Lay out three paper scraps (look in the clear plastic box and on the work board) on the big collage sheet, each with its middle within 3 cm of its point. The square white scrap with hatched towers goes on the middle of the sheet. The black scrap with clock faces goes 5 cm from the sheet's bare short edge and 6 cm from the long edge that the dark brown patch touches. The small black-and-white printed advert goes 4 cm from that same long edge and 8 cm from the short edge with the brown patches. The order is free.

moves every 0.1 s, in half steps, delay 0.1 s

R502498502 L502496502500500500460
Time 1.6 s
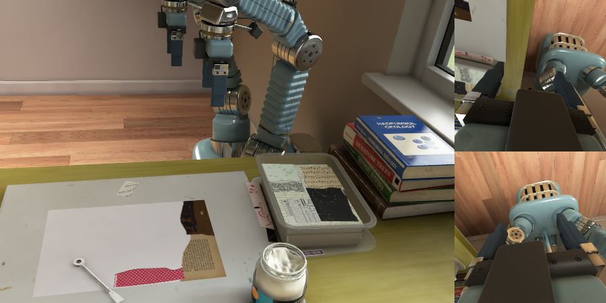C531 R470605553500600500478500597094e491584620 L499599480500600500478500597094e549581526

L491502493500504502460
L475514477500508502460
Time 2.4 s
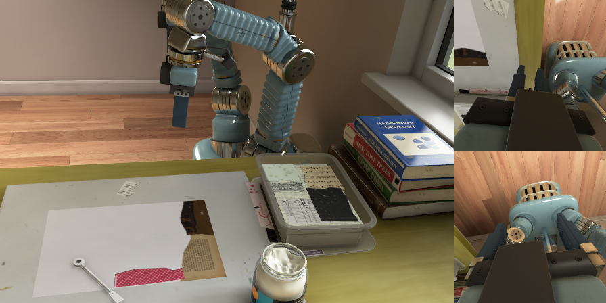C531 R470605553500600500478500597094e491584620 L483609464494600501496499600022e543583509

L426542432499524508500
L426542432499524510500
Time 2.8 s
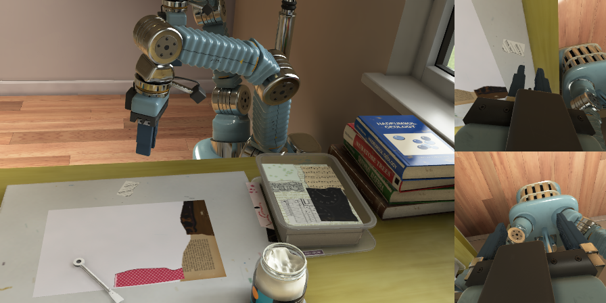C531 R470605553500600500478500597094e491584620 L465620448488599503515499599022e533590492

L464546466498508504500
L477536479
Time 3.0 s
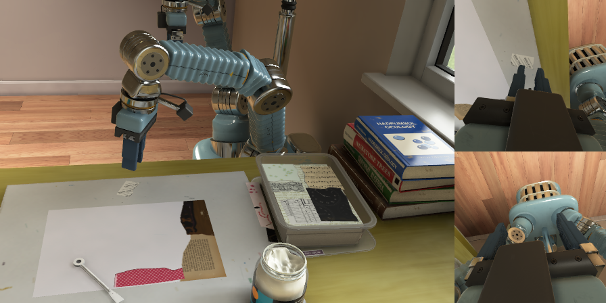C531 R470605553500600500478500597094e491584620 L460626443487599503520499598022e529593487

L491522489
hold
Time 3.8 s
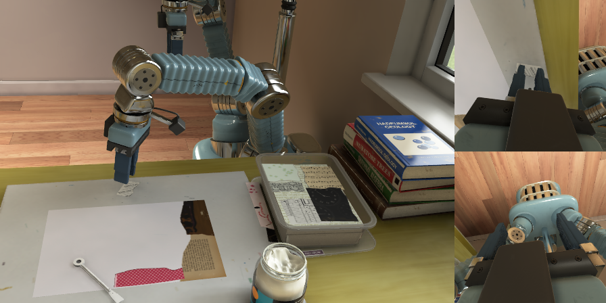C531 R470605553500600500478500597094e491584620 L458630440486599503520500598022e527595484

hold
hold
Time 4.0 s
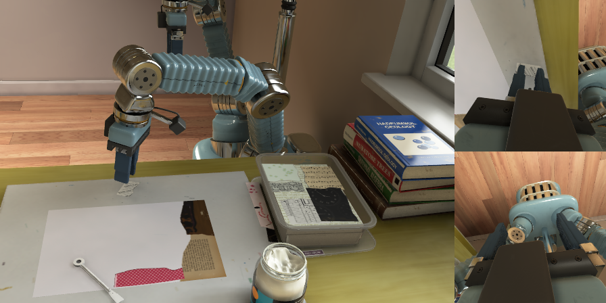C531 R470605553500600500478500597094e491584620 L458630440486599503520500598022e527595484

L500496502
hold
hold
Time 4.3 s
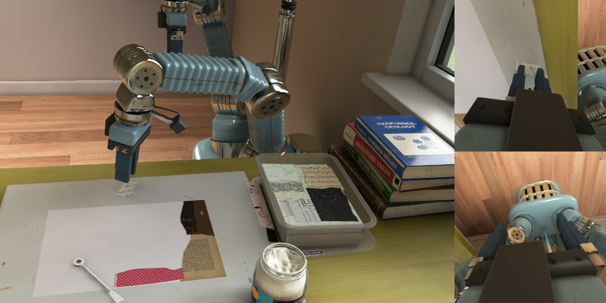C531 R470605553500600500478500597094e491584620 L458630441486599503520500598022e527595485

L500500500
L500502500
L500506500
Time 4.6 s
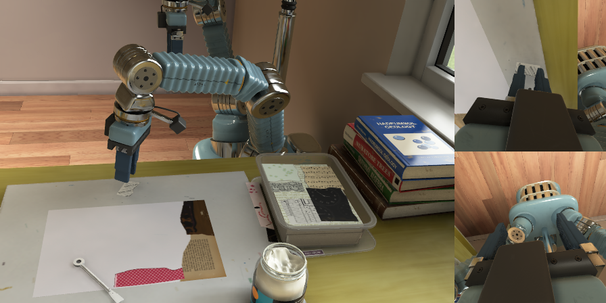C531 R470605553500600500478500597094e491584620 L458630441486599503520500598022e527595484

L500506500
L500504500
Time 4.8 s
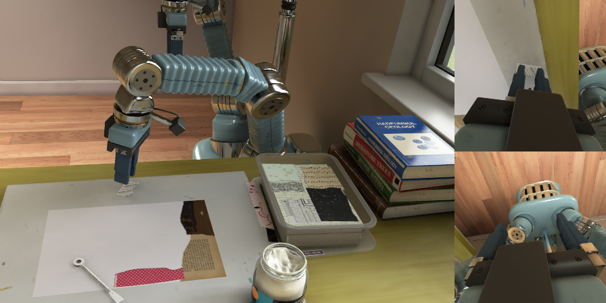C531 R470605553500600500478500597094e491584620 L458631440486599503520500598022e527595484

L498504500
L498506500
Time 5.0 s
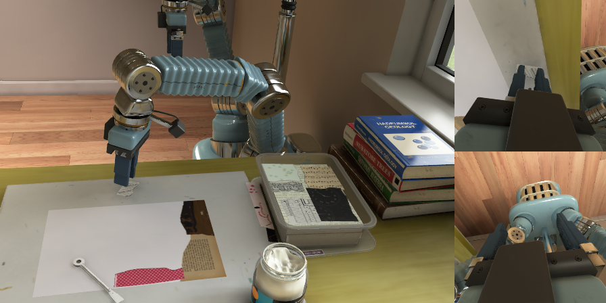C531 R470605553500600500478500597094e491584620 L458632440487599503520500598022e527595484

L500506500
L500506502
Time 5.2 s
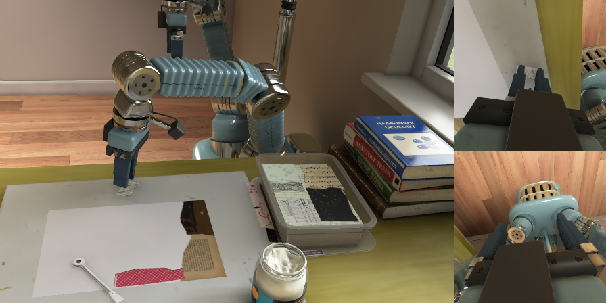C531 R470605553500600500478500597094e491584620 L457633440486599503520500598022e527595484

L500506502
L500508502
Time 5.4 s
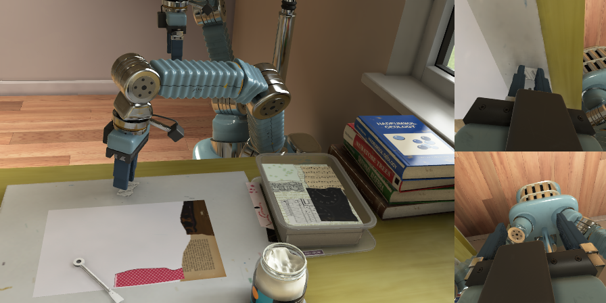C531 R470605553500600500478500597094e491584620 L457633440486599503520500598022e528595484

L502508502
L502508502
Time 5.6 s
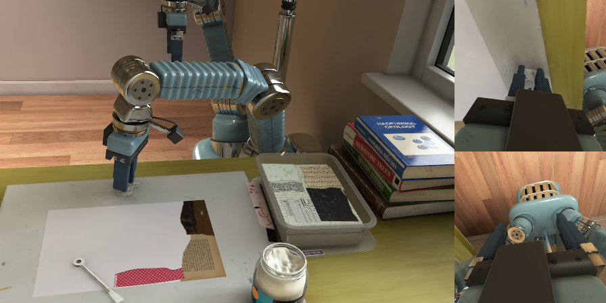C531 R470605553500600500478500597094e491584620 L457635440486599503520500598022e528595484

L502506502
L500496502
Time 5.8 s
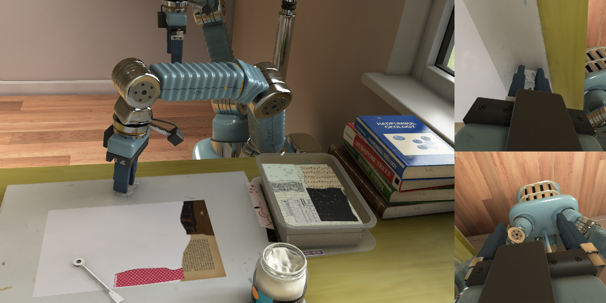C531 R470605553500600500478500597094e491584620 L457636440486599503520500598022e528595485

hold
hold
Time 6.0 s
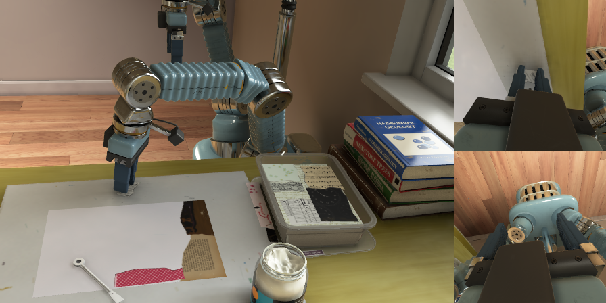C531 R470605553500600500478500597094e491584620 L457636440486599503520500598022e528595484

L502496502
hold
hold
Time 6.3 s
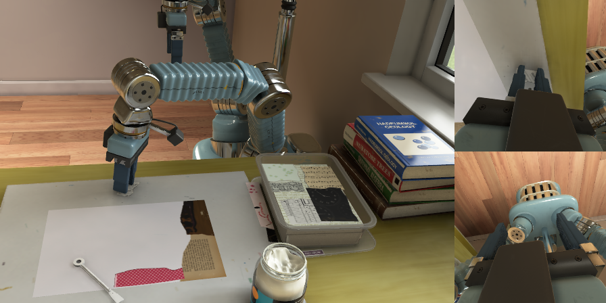C531 R470605553500600500478500597094e491584620 L457636440486599503520500598022e528595484

L500498502
L500502502
L500506502
hold
L500506502500500500496
hold
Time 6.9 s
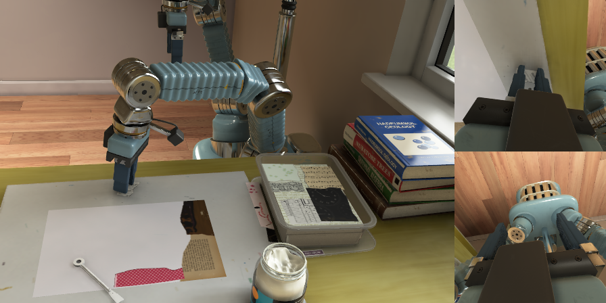C531 R470605553500600500478500597094e491584620 L457636440486599503520500598022e528595485

L500504502500500500496
L500504500500500500496
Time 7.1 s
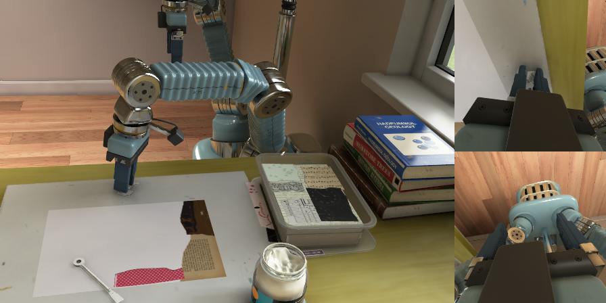C531 R470605553500600500478500597094e491584620 L457636440486599502520500598018e528595485

hold
L500504500500500500496
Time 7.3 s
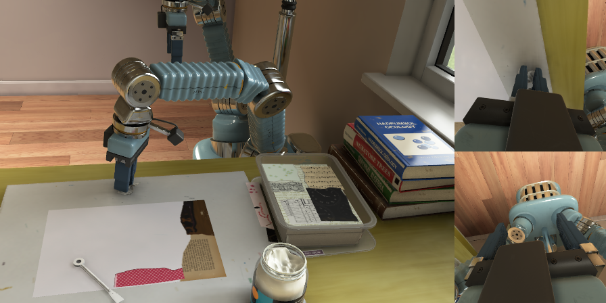C531 R470605553500600500478500597094e491584620 L457636440486599502520500598014e528595485

hold
L500504502500500500497
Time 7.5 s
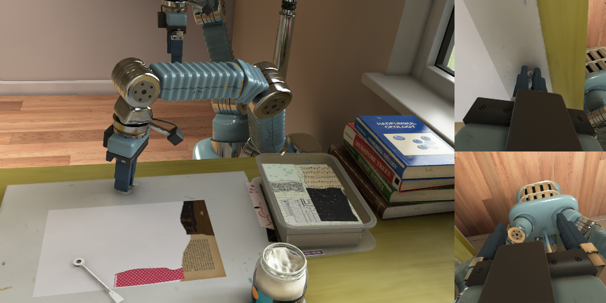C531 R470605553500600500478500597094e491584620 L457636440486599502520500598011e528595485

hold
L500504502500500502497
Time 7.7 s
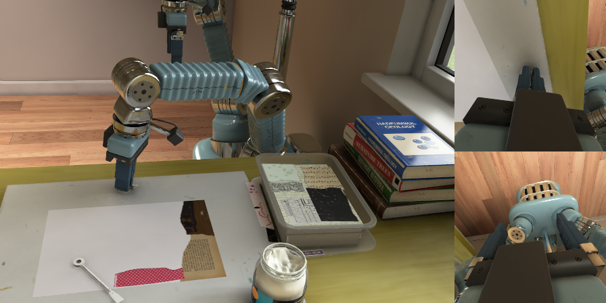C531 R470605553500600500478500597094e491584620 L457636440487599502520501598006e528595485

hold
hold
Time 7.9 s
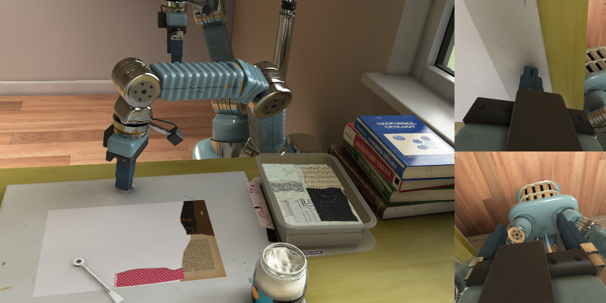C531 R470605553500600500478500597094e491584620 L457636440486599502520501598002e528595485

L500500500
L500490500
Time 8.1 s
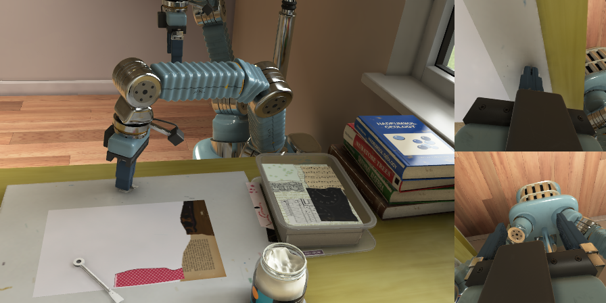C531 R470605553500600500478500597094e491584620 L457636440486599502520501598002e529594485

L500478500
L500468502500500500500
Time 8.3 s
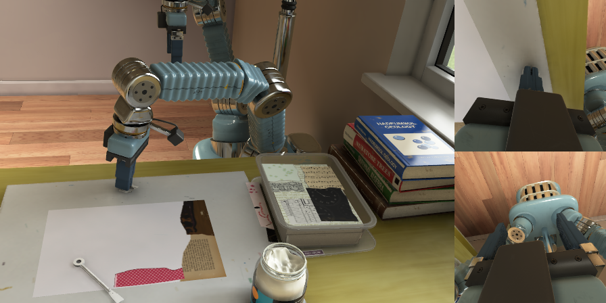C531 R470605553500600500478500597094e491584620 L457635440486599503520500598002e528595485

L500466504
L498472504
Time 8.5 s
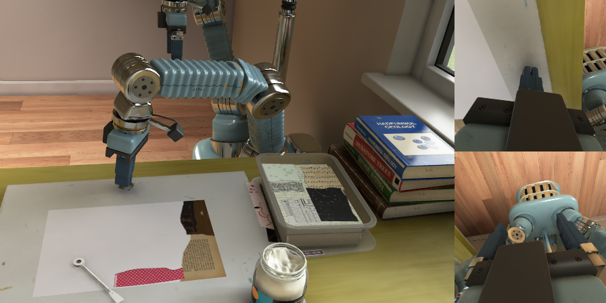C531 R470605553500600500478500597094e491584620 L457633440486599503520500598002e527595484

L500480502
hold
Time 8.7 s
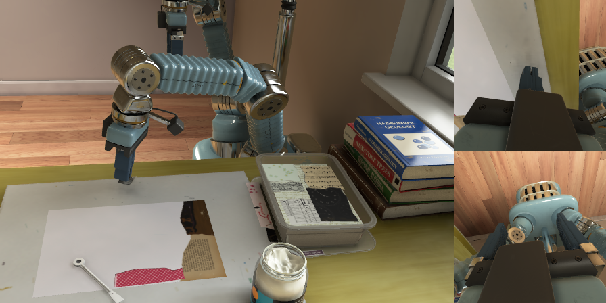C531 R470605553500600500478500597094e491584620 L457630440486599503520500598002e526595484

hold
L500496502
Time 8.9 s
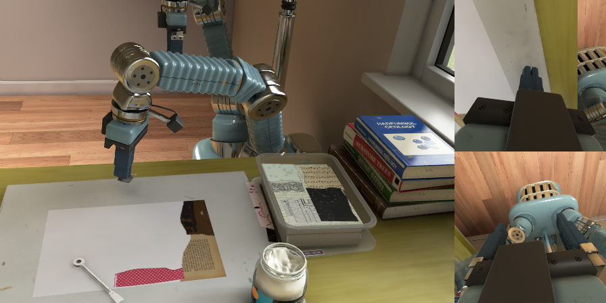C531 R470605553500600500478500597094e491584620 L457629440486599503520500598002e526596484

hold
hold
L520494486500492500500
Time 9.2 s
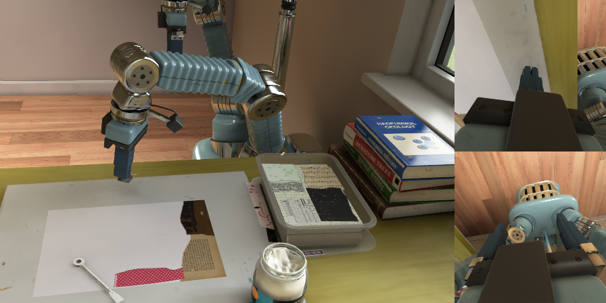C531 R470605553500600500478500597094e491584620 L456629440486599503520500598002e526596484

L542490467500482500500
L563486450500472500500
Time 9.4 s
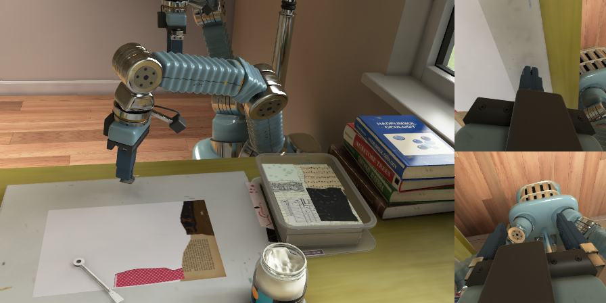C531 R470605553500600500478500597094e491584620 L458629439486599502518500598002e526596484

L573488439500466500500
L573496439500466500500
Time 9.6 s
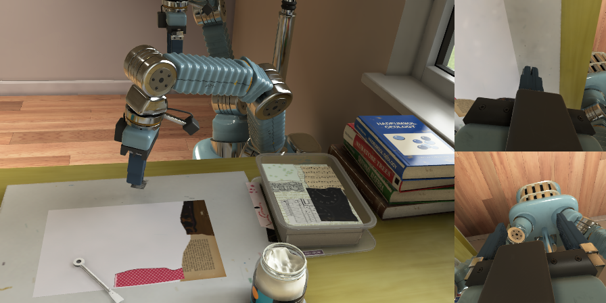C531 R470605553500600500478500597094e491584620 L466627432486599501505500600002e528595484

L566506444500472500500
L548524460500484500500
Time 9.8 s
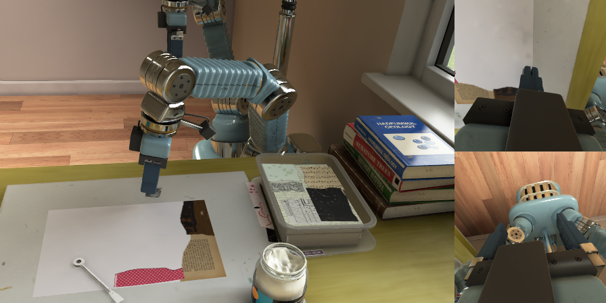C531 R470605553500600500478500597094e491584620 L474627425486599499493500600002e530595484

L530536478
L517532490498498498500
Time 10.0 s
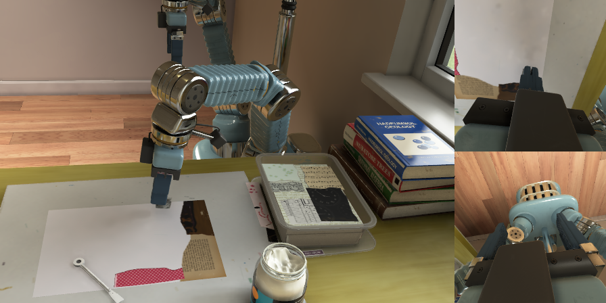C531 R470605553500600500478500597094e491584620 L477630422486599499489499599002e532595483

L509518495498498498514
L504506498500500500500
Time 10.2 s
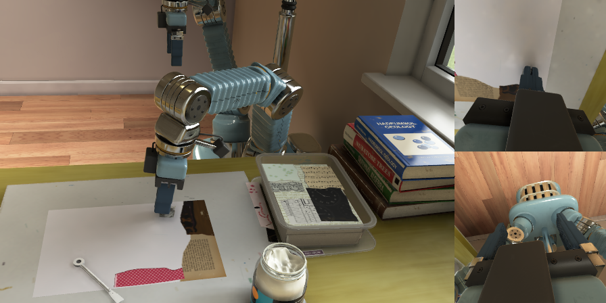C531 R470605553500600500478500597094e491584620 L479634420486599498488500599003e534595484

L502500502
hold
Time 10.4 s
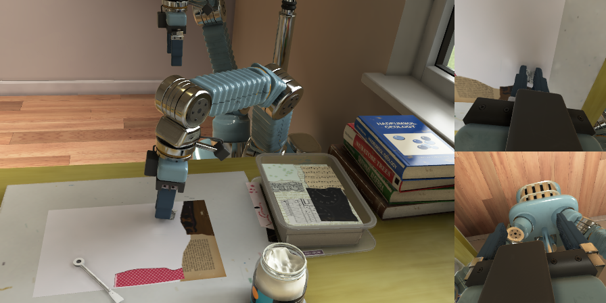C531 R470605553500600500478500597094e491584620 L480635420486599499488500599016e534595484

hold
hold
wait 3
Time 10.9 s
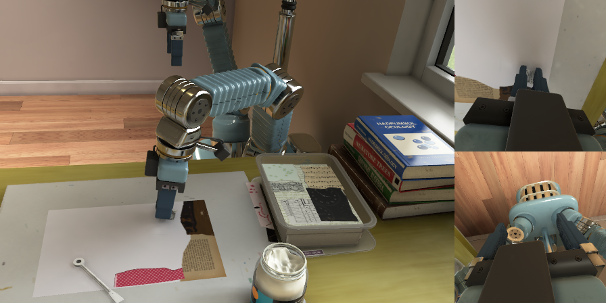C531 R470605553500600500478500597094e491584620 L480635420486599499488500599016e534595484

hold
L500474502
L508450501500500500510
